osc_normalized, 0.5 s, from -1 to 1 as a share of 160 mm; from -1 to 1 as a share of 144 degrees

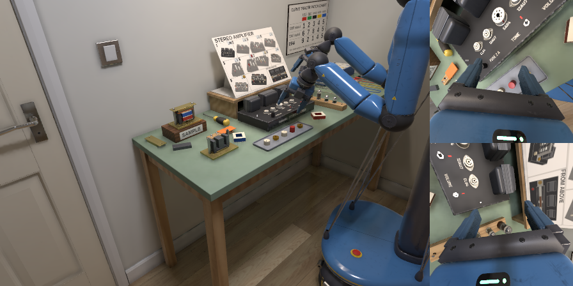R 480 -169 157, 56 7 -83, 80 -29 52, 94. L 446 91 101, 48 -16 -86, -86 -29 -42, 79. Base. Camera 93 1200 538, 50 -73 -47, -85 -53 -7

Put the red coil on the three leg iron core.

[0.000, 0.000, 0.000, 0.000, 0.000, 0.000, -1.00, -0.399, -0.696, -0.101, -0.129, 0.075, 0.041, -0.67, 0.000, 0.000, 0.000]
